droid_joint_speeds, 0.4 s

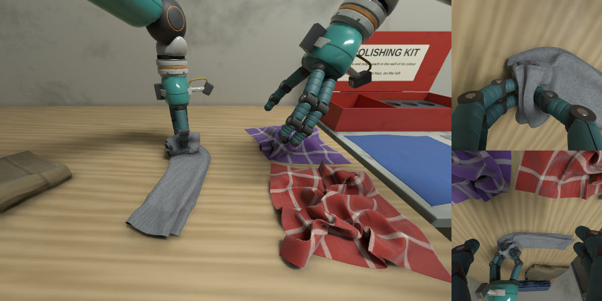R joints 61 49 -39 96 90 -82 -130, 483 -99 945, 0 50 -86, -100 -1 0, 125, tips 0 -72 145, 12 70 147, -12 70 146. L joints 101 33 -108 63 -64 65 -118, 553 106 858, -5 -1 -100, -94 -33 5, 12, tips 0 14 145, 12 -15 146, -12 -14 146. Torso joints 481. Base. Head 0 33. Camera 197 0 1055, 84 0 -54, 0 -100 0

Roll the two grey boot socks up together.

[0.00, 0.00, 0.00, 0.00, 0.00, 0.00, 0.00, 0.00, 0.000, 0.000, 0.000, 0.000, 0.000, 0.000, 0.000, 0.000, 0.000, 0.25, 0.10, -0.29, 0.68, -0.57, -0.48, 0.73, 0.92, 0.000, 0.000, 0.000, 0.000, 0.000, 0.000, 0.000, 0.000, 0.000, 0.000, 0.000, 0.000, 0.000, 0.00, 0.00]
